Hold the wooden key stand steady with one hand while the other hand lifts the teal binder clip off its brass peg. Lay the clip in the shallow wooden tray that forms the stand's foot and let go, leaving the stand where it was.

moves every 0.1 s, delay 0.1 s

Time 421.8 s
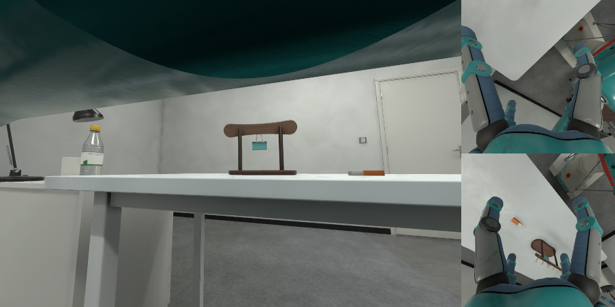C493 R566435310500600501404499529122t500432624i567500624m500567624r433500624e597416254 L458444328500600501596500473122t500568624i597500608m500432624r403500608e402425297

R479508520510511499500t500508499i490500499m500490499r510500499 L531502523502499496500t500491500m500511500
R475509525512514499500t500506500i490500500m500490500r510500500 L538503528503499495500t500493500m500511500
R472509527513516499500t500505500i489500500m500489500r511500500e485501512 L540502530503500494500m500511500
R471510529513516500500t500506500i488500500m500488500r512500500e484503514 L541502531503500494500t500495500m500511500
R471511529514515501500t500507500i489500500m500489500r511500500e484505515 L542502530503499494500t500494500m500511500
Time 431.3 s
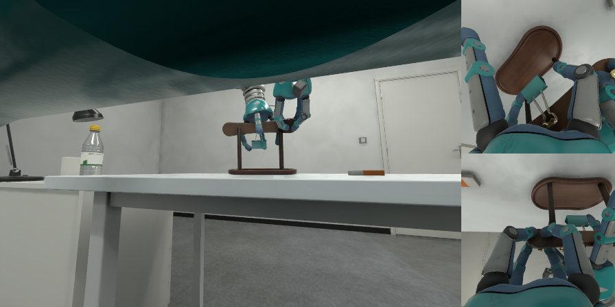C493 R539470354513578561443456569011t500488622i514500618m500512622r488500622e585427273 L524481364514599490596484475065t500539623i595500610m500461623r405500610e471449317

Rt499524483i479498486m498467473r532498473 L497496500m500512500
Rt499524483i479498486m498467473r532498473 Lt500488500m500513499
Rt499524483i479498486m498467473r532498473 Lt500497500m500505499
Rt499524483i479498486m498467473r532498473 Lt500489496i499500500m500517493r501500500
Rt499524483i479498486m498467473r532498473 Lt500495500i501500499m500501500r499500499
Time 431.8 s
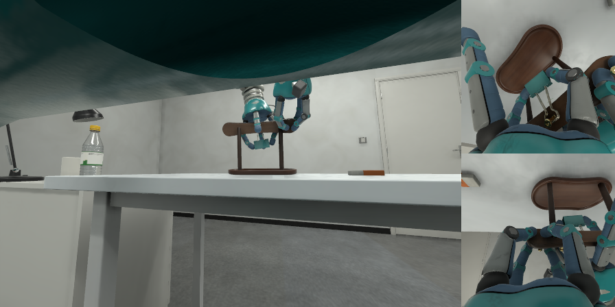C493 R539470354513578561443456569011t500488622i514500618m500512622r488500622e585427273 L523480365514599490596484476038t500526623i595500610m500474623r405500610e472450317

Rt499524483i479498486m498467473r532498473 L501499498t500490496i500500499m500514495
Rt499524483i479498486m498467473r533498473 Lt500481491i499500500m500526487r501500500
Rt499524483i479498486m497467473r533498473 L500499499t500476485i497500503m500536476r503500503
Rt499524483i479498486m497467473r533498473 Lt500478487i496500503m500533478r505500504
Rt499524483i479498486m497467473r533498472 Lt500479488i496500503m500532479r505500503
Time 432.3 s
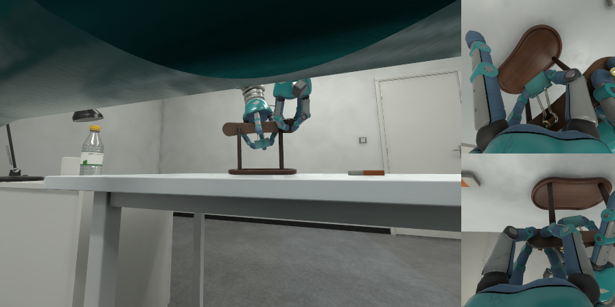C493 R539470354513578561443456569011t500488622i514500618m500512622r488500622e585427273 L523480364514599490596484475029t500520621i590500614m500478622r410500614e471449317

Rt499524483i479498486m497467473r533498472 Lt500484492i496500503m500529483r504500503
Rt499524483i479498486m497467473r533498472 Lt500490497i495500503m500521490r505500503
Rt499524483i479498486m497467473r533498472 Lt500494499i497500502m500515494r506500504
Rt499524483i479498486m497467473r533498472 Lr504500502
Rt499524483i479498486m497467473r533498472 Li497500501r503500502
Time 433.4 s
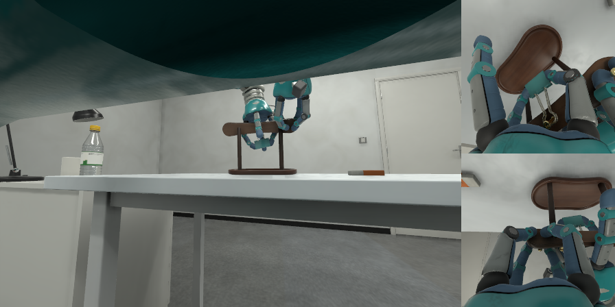C493 R539470354513578561443456569011t500488622i514500618m500512622r488500622e585427273 L523480365514599490596484476030t500521622i589500614m500478622r412500615e471449317

Rt499524483i479498486m497468473r533498472 Li508500493
Rt499524482i479497486m497468473r533498471 Lt500494498r495500495
Rt499524482i479497486m497468473r533498471
Rt499524482i479497486m497468473r533498471
Rt499524482i479497486m497468473r533498471
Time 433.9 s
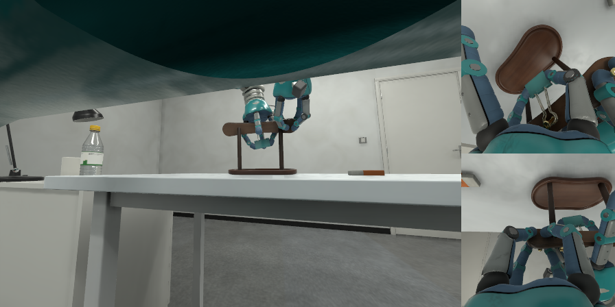C493 R539470354513578561443456569011t500488622i514500618m500512622r488500622e585427273 L523480365514599490596484476030t500521622i598500607m500478622r408500612e471449317

Rt499524483i479497486m497468473r533498472
Rt499524483i479497486m497468473r533498472
Rt499524483i480497486m497468473r533498472
Rt499524483i480497486m497468473r533498472
Rt499524483i480497486m497468473r533498472 L500498499
Rt499524483i480497486m497468473r533498472 L501496500500499499500
Rt499524483i480497487m497468474r532498473 L501493501501499497500
Rt499524483i480497487m496468474r532498473 L502492503501498496500
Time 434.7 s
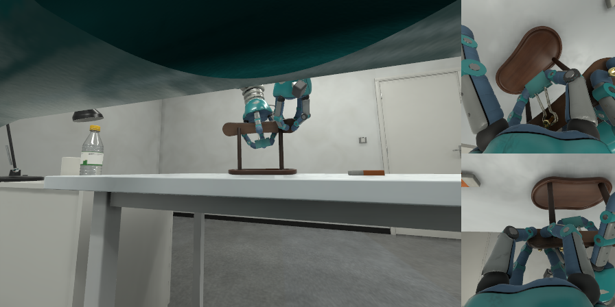C493 R539470354513578561443456569011t500488622i514500618m500512622r488500622e585427273 L524479365516598490596482476030t500521622i598500606m500478622r407500612e471449317

Rt499524483i480497486m496468473r533498472 L501492505501497495500
Rt499524483i480497486m496468473r533498472 L503494505502498495500
Rt499524483i480497487m496468474r533498473 L501493505502498495500
Rt499524483i480497487m496468474r532497473 L502492504502498495500
Rt499524483i480497487m496468474r532497473 L502493504502497496500
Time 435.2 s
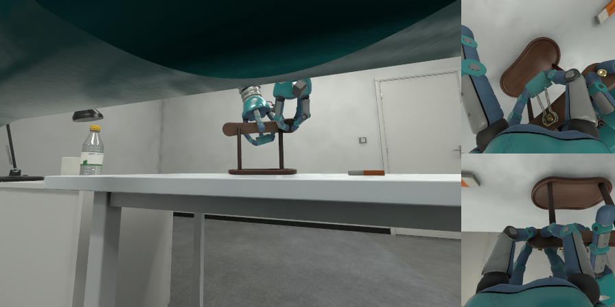C493 R539470354513578561443456569011t500488622i514500618m500512622r488500622e585427273 L525476368525597494595474480030t500521622i598500606m500478622r407500611e469448317

Rt499524483i480497487m496468474r533497473 L501493504501498496500
Rt499524483i480497487m496468474r533497472 L501493503501498497500
Rt499524483i480497487m496468474r533497473
Rt499524483i480497487m496468474r533497473 L500497500
Rt499524483i480497487m496468474r532497473
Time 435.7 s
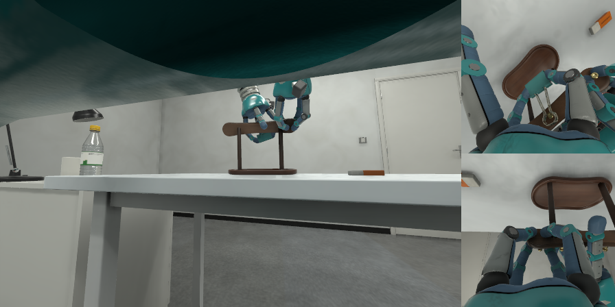C493 R539470354513578561443456569011t500488622i514500618m500512622r488500622e585427273 L526474370529596496594471482030t500521622i598500606m500478622r407500611e470448317

Rt499524483i480497487m496468474r532497473
Rt499524483i480497487m496468474r533497472
Rt499524483i480497487m496468474r533497472
Rt499524483i480497487m496468474r533497473
Rt499524483i480497487m496468474r532497473
Rt499523483i480497487m496468474r532497473 L499497500500500499500
Rt499523483i480497487m496468474r533497472 L497492500500498498500
Rt499523483i480497487m496468474r533497472 L494486501501495497500
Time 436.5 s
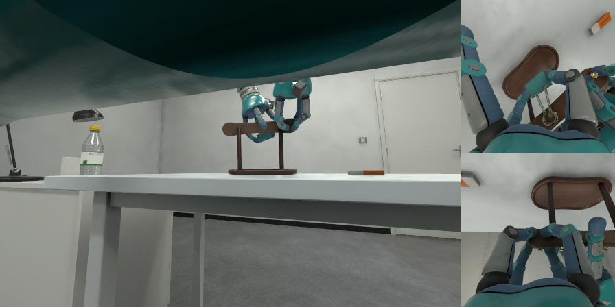C493 R539470354513578561443456569011t500488622i514500618m500512622r488500622e585427273 L525473370530595496594470483030t500521622i598500606m500478622r407500611e469448317

Rt499523483i480497487m496468474r533497472 L491480504501491495500
Rt499523483i480497487m496468474r533497472 L490478508501488494500
Rt499523483i480497487m496468474r532497473 L491480512502486494500
Rt499523483i480497487m496468474r533497472 L492484514502484494500
Rt499523483i480497487m496468474r533497472 L493489516502483495500
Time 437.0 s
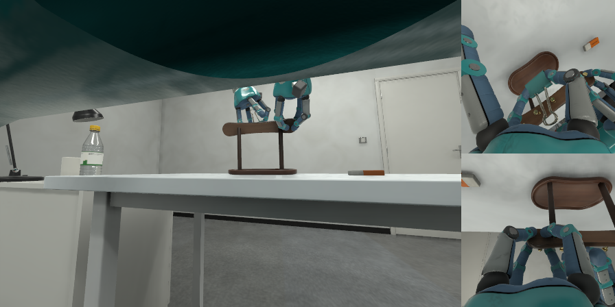C493 R539470354513578561443456569011t500488622i514500618m500512622r488500622e585427273 L521464376539592507592460504030t500521622i598500606m500478622r407500611e459442318

Rt499523483i480497487m496468474r533497472 L495494518502483496500
Rt499523483i480497487m495468474r533497472 L496500519502483497500
Rt499523483i481497487m495468474r533497472 L494507520501483498500
Rt499523483i481497487m495468474r533497472 L492516518499484500500
Rt499523483i481497487m495468474r533497472 L491525514496486502500
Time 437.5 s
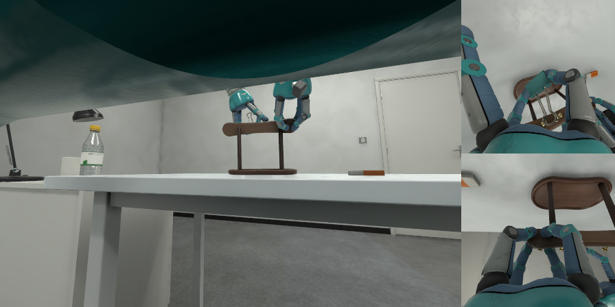C493 R539470354513578561443456569011t500488622i514500618m500512622r488500622e585427273 L518467387539590521584456532030t500521622i598500606m500478622r407500611e458444320

Rt499523483i481497487m495468474r533497472 L489533506492490504500
Rt499523483i481497487m495468474r533497472 L489538497489494507500e502513506
Rt499523483i481497487m495468474r533497472 L491536488487498510500e508513502
Rt499523483i481497487m495468474r533497471 L494530481487501511500
Rt498523483i481497487m495468474r533497472 L496525477487503510500
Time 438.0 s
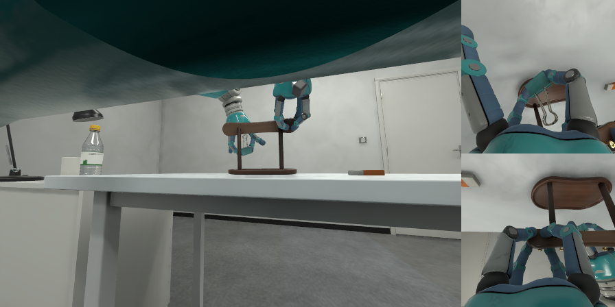C493 R539470354513578561443456569011t500488622i514500618m500512622r488500622e585427273 L513486384523597505585477547030t500521622i598500606m500478622r407500611e460450322

Rt498523484i481497488m495468474r532497473 L497521477487503509500
Rt498523483i481496487m495468474r532497472 L498514479490503507500
Rt498523484i481496488m495468474r533497472 L499509483493503505500
Rt498523483i481496487m495469474r533497471 L500505488495502504500
Rt498523483i481496487m495469474r532497472 L502505492496501503500
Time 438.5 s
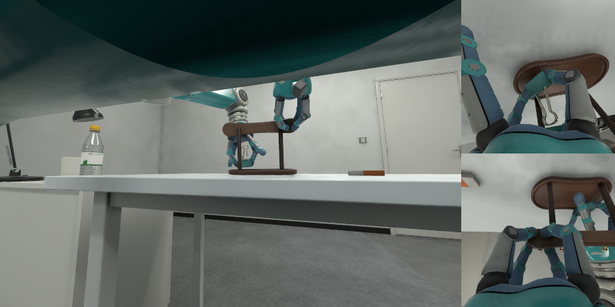C493 R539470354513578561443456569011t500488622i514500618m500512622r488500622e585427273 L512494374511599488589496545030t500521622i598500606m500478622r407500611e463454323

Rt498523484i481496488m495469474r532497473 L502503496498500501500
Rt498523483i481496487m495469474r533497472 L500502498
Rt498523483i481496487m495469474r533497472
Rt498523484i481496488m495469475r533497473
Rt498523484i481496488m495469475r532497473
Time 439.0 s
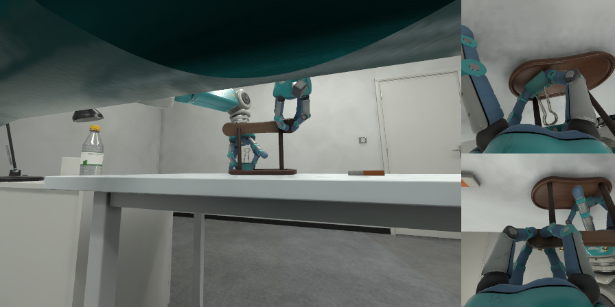C493 R539470354513578561443456569011t500488622i514500618m500512622r488500622e585427273 L512496373510598486589497545030t500521622i598500606m500478622r407500611e463455323

Rt498523484i481496488m495469475r532497473
Rt498523483i481496487m495469474r533497472
Rt498523483i481496487m495469474r533497472 L500499499
Rt498523484i481496488m495469475r533497473
Rt498523484i481496488m495469475r532497473
Rt498523484i481496488m495469475r532497473 Lt500495498m500510496
Rt498523484i481496488m495469475r533497473 Lt500498500m500503499r499500499
Rt498523484i481496488m494469474r533497472 Lt500501500m500499500r499500500
Rt498523484i481496488m494469475r533497473 Lt500502500m500498500
Rt498523484i481496488m494469474r533497472 Lt500503500m500497500r499500499
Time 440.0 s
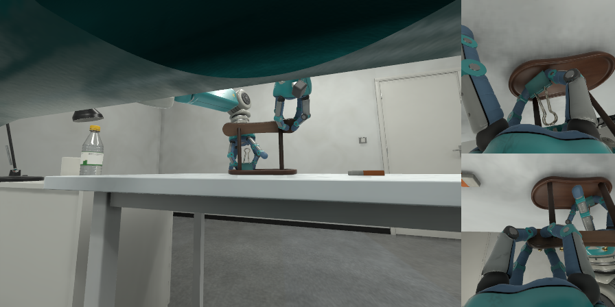C493 R539470354513578561443456569011t500488622i514500618m500512622r488500622e585427273 L512496373510598486589497545033t500523623i598500606m500476623r407500612e463455323

Rt498523484i481496488m494469475r532497473 Lt500504500m500497500r500500501
Rt498523484i482496488m494469475r532497473 Lt500508500i499500501m500493500r498500499
Rt498523484i482496488m494469475r533497472 Lr498500498
Rt498523484i482496488m494469475r533497472 Li499500502
Rt498523484i482496488m494469475r533497472 Lt500501500m500498500r498500498
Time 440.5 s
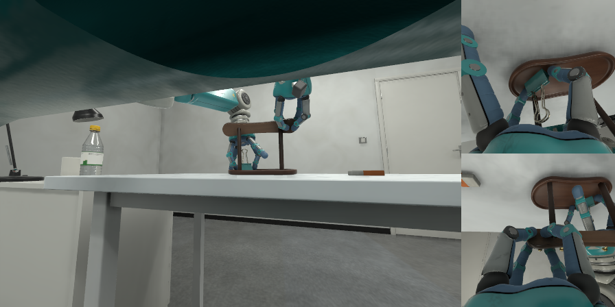C493 R539470354513578561443456569011t500488622i514500618m500512622r488500622e585427273 L512496373510598486589497545048t500531623i597500607m500469623r406500610e463455323

Rt498523484i482496488m494469475r532496473
Rt498523484i482496488m494469475r532496473
Rt498523484i482496488m494469475r533496472
Rt498523484i482496488m494469475r533496472
Rt498523484i482496488m494469475r533496472
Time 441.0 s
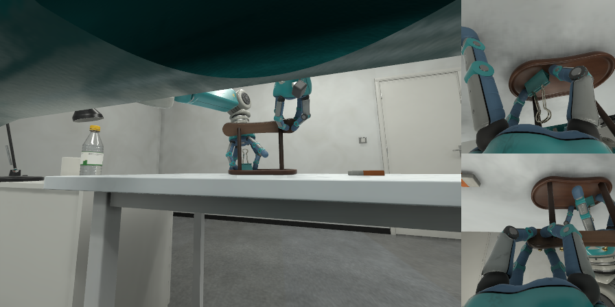C493 R539470354513578561443456569011t500488622i514500618m500512622r488500622e585427273 L512496373510598486589497545049t500531623i595500609m500468623r404500609e463455323

Rt498523484i482496488m494469475r532496473 L499498500
Rt498523484i482496488m494469475r532496473 L496495504501499499500
Rt498523484i482496488m494469475r533496472 L494490509503498497500
Rt498523484i482496488m494469475r533496472 L492484516507497495500
Rt498523484i482496488m494469475r533496472 L491479521510497494500
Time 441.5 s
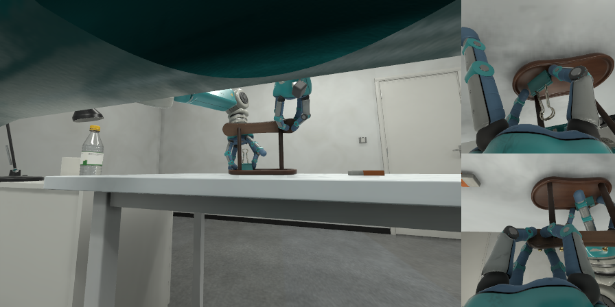C493 R539470354513578561443456569011t500488622i514500618m500512622r488500622e585427273 L510494376513599489588493547049t500531623i595500610m500468623r404500609e461454323

R500498500t498523484i482496488m494469475r533496472 L489476523511497493500
R500498501499500501500t498523484i482496489m494469475r533496473 L485474524512497494500
R500498503498500501500t498523484i482496489m494469475r532496473 L477474523511498497500
R501498504498499501500t498523484i482496488m494469475r532496473 L471476520510498500500
R501498504t498523484i482496488m494469475r532496473 L467479516508499501500
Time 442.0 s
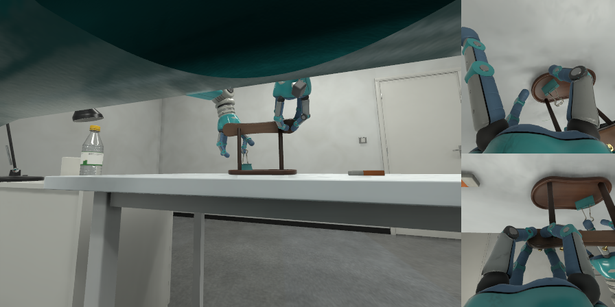C493 R539470355513579559443457570011t500488622i514500618m500512622r488500622e585428274 L502481389522597510584476548049t500531623i595500610m500468623r404500609e454448323

R501498503499500500500t498523484i482496488m494469475r533496472 L468482513507500502500
R500498501499500500500t498523484i482496489m494469475r532496473 L474487509505500502500
Rt498523484i482496489m494469475r532496473 L482492505503500502500
Rt498523484i482495489m493469475r533496472 L491496502
Rt498523484i482495489m493469475r533496472
